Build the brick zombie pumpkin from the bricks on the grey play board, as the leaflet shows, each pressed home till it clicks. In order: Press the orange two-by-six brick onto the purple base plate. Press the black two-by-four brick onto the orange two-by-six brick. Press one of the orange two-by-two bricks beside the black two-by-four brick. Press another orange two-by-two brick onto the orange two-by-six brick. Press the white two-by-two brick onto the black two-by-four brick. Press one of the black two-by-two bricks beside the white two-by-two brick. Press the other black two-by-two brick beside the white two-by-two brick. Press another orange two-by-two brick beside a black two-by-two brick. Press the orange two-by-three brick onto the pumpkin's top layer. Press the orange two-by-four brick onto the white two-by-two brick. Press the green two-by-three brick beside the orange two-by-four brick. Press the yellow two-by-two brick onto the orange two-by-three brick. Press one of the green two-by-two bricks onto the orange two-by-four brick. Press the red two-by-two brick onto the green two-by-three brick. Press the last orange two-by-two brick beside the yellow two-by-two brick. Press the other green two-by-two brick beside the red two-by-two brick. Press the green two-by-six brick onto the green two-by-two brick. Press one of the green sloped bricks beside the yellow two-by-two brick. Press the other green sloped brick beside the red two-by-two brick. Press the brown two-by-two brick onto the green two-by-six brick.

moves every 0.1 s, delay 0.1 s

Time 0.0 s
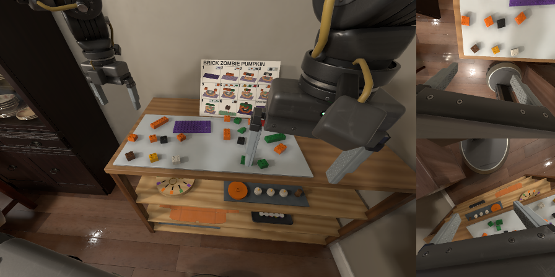C542 R528551288500600500404500527110e588475260 L428567363500600500596500474110e394494312 E515542

hold
B500500503
B500500509
B500500519
B500500530
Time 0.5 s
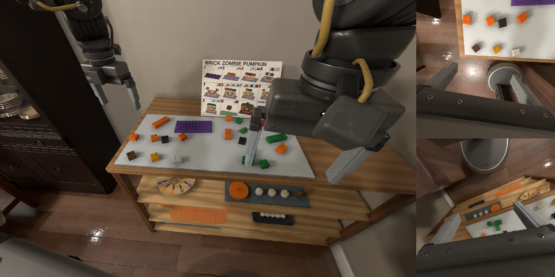C542 R528551288500600500404500527110e588475259 L428567363500600500596500474110e394494313 E515542

L498500499 B500500540
B500500549
R499500500 B500500557
B500500564
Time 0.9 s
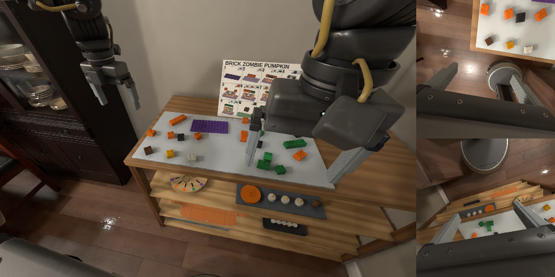C542 R528551289500600500404500527110e588475260 L428567363500600500596500474110e393494312 E515542

L499500500 B500500570
B500500576
L499500499 B500500580
B500500584
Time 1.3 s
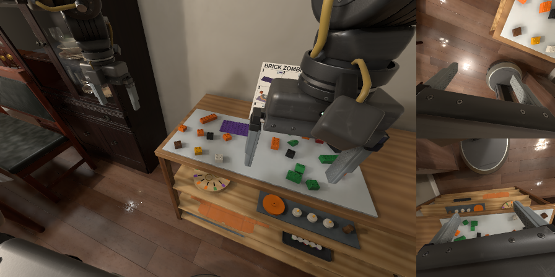C542 R528551289500600500404500527110e588475260 L428567363500600500596500474110e393494312 E515542

R499499500 B500500584
B500500586
B500500587
R500500499 B500500586
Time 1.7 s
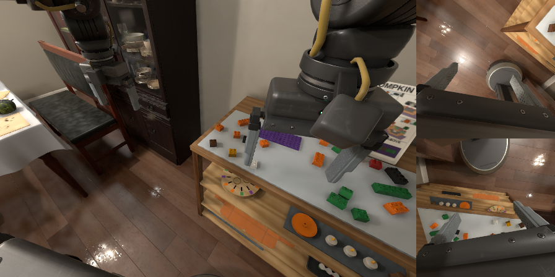C542 R528551289500600500404500527110e588474260 L428567363500600500596500474110e393494312 E515542

B500500583
B500500579
B500500572
B500500566
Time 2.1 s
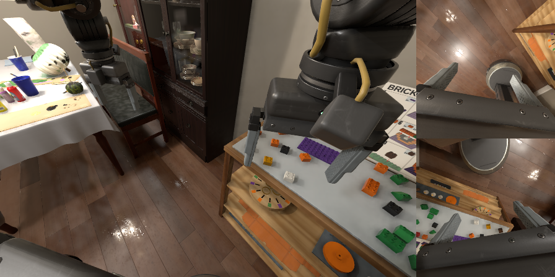C542 R528551289500600500404500527110e589474258 L428567363500600500596500474110e396494314 E515542

B500500560
B500500551
B500500543
L502499500 B500500534
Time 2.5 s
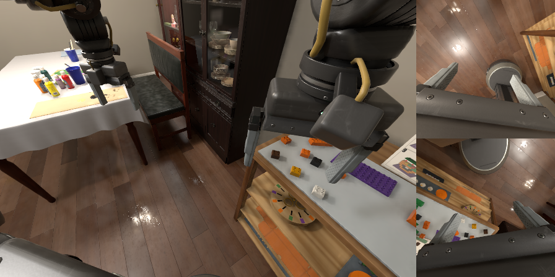C542 R528551289500600500404500527110e588474260 L428567363500600500596500474110e393494312 E515542

B500500524
R502500500 L502500501 B500500514
L502500501 B502500505
B510500501
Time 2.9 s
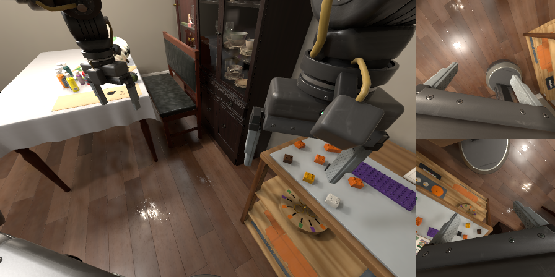C542 R528551289500600500404500527110e588475261 L428567364500600500596500474110e394494312 E515542

R501500500 B523500499
R501501502 B536500500
B548500499
B557500500
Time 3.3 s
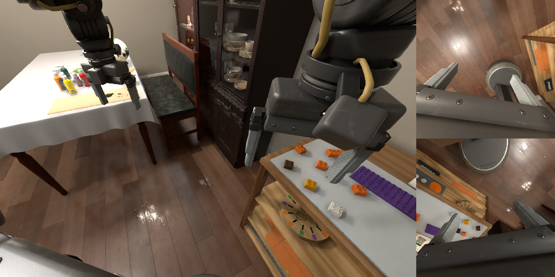C542 R528551289500600500404500527110e588475261 L429567364500600500596500474110e394494312 E515542

B564500500
B566500500
B566500500
B562500500
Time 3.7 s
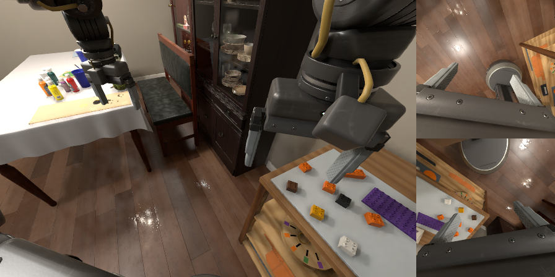C542 R528551288500600500404500527110e587475257 L428567363500600500596500474110e393494309 E515542

B556500500
B545500500
B535500500
B520500500
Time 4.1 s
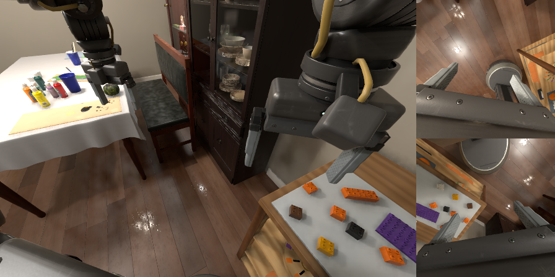C542 R528551288500600500404500527110e588474258 L428567363500600500596500474110e393494310 E515542

B507500498
B501500490
B499500476
B500500461
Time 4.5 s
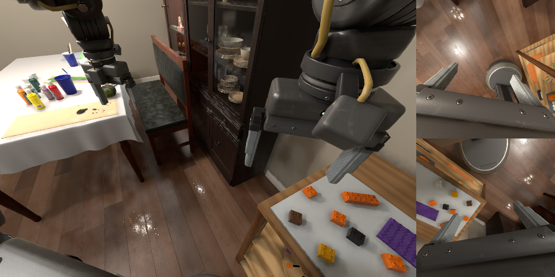C542 R528551289500600500404500527110e589475261 L429566364500600500596500474110e394494313 E515542

R503501502 L503501502 B500500448
L503500502 B500500437
B500500428
B500500423
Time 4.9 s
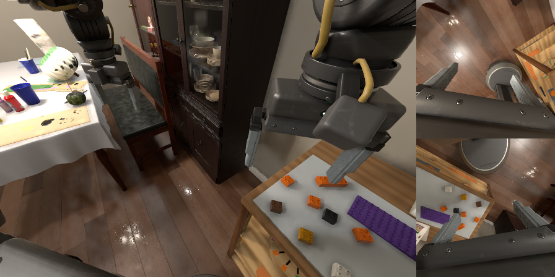C542 R528551288500600500404500527110e588475260 L429567364500600500596500474110e394494312 E515542

L501500499 B500500421
R501500500 B499500422
B500500426
B500500432
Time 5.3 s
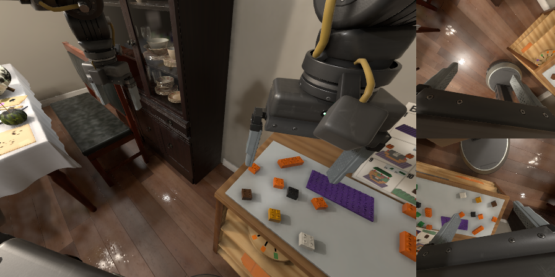C542 R529551288500600500404500527110e587475263 L429567364500600500596500474110e392494310 E515542

B500500442
R499500500 B500500454
L498499499 B500500467
B500500482
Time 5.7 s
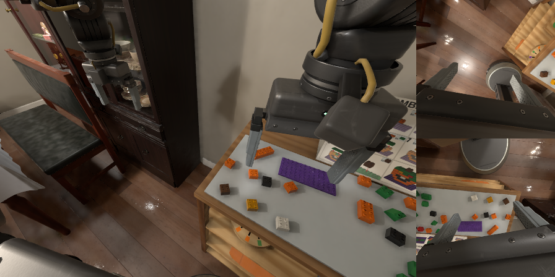C542 R528551288500600500404500527110e588475260 L429567364500600500596500474110e394494312 E515542

L498500499
R498500500 L498500499
R499500500
hold
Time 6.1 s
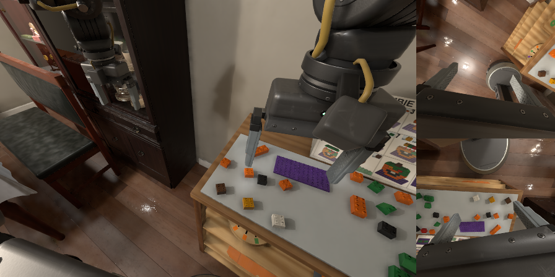C542 R528551288500600500404500527110e588475260 L428567363500600500596500474110e394494312 E515542

hold
hold
L500500500
hold
hold
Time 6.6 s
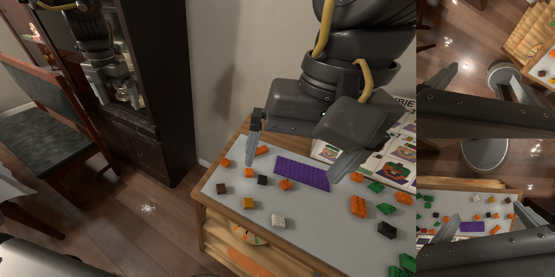C542 R528551288500600500404500527110e588475260 L428567363500600500596500474110e394494312 E515542

hold
hold
R500496500e500496500 L500495500e500496500
R500488500e500488500 L500488500e500488500
R500480500e500480500 L500480500e500480500
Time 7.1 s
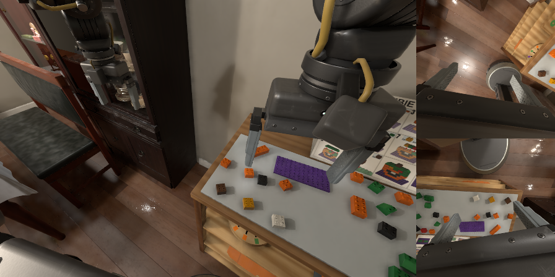C542 R528551288500600500404500527110e588474260 L428566363500600500596500474110e394494312 E515542

R500473499e500475498 L500473499e501475499
R500470499e499474497 L500470499e502474499
R500473500e499475498 L500473500e501475499
R500476500e500477500 L500476500e501476500
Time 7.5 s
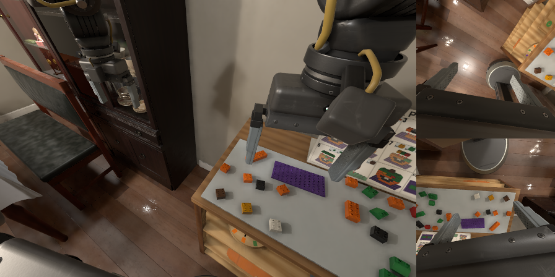C542 R528549288500600500404500527110e588475259 L428565364500600500596500474110e394495312 E515542

R500478500e500478500 L500478500e500477500
R500478500e500478500 L500477500e500478500
R500479500e500478501 L500479500e499479500
R500480500e501478502 L500480500e499479501
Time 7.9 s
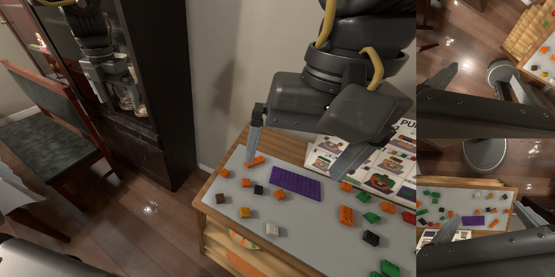C542 R528549288500600500404500527110e588474259 L428565363500600500596500474110e394493312 E515542

R500485500e501481504 L500485500e498481502
R500492500e501488503
hold
hold
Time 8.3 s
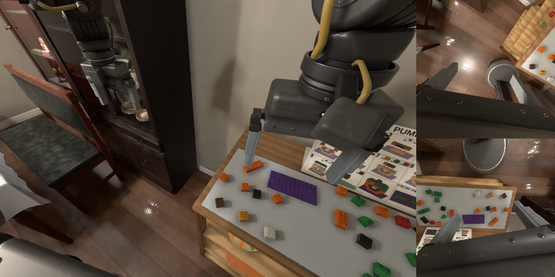C542 R528552288500600500404500527110e588475261 L428567364500600500596500474110e394494312 E515542

hold
hold
hold
E492501
E469506
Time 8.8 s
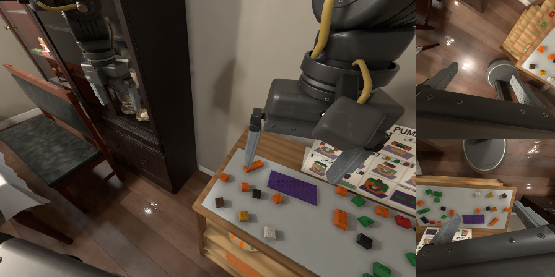C542 R528551288500600500404500527110e588475261 L428567364500600500596500474110e394494312 E515542

E435512
E401518
E378521
E371523
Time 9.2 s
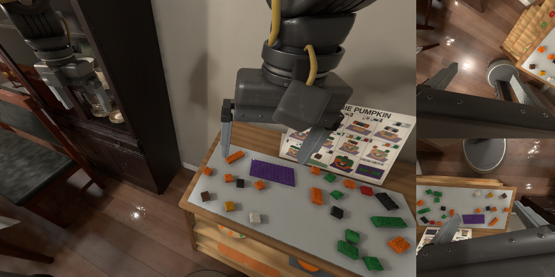C545 R511550295500600500400500500110e577474284 L395566341500600500600500500110e375493282 E500545

E383521
E412516
E448509
hold
